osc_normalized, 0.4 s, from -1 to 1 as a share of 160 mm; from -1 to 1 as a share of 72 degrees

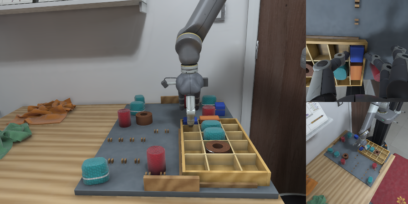R 571 101 81, 0 -4 -100, 12 -99 4, 44, tips 0 -35 176, 30 104 172, 0 33 177, -30 102 173. Camera 504 932 423, 23 -92 -31, -97 -22 -6

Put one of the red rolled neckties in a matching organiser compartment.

[-0.008, -0.013, 0.076, 0.000, 0.000, 0.000, 0.37, 0.000, -0.017, 0.000, 0.000, 0.073, -0.056, 0.000, 0.020, 0.000, 0.000, 0.071, -0.054]
